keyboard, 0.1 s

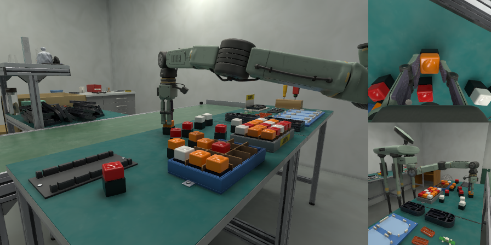R -66 174 887, 0 100 1, 32 0 95, 39. Base. Camera 241, 0 21 98, 100 0 0

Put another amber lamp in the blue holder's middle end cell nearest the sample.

> x39
